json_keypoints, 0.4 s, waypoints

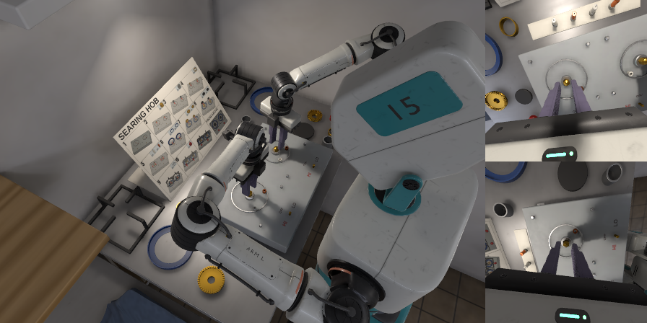R 455 -210 109, 0 0 -100, -99 12 0, 27. L 425 -6 108, 0 0 -100, 1 -100 0, 27. Base. Camera 103 452 1032, 35 -46 -81, -80 -60 -1
{"right": {"points": [455.0, -210.1, 229.1, 478.3, -213.3, 109.1, 431.7, -207.5, 109.1]}, "left": {"points": [425.3, -5.6, 227.9, 425.3, -29.3, 107.9, 424.7, 17.6, 107.8]}, "base": [0.0, 0.0, 0.000]}

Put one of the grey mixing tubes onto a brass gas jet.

{"right": {"points": [454.9, -209.9, 229.2, 478.2, -213.2, 109.2, 431.6, -207.6, 109.2]}, "base": [32.6, 0.0, -0.002]}
